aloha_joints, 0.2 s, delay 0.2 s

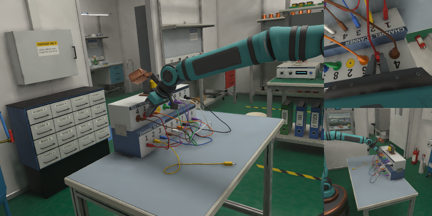R joints -7 -3 107 1 35 -1, 762 84 173, 64 8 -76, -12 99 0, 12. Camera -40 804 481, 68 -68 -26, -72 -69 -9
[-0.117, -0.044, 1.866, 0.011, 0.612, -0.013, 0.11]

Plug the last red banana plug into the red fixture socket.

[-0.117, -0.039, 1.867, 0.009, 0.583, -0.012, 0.00]
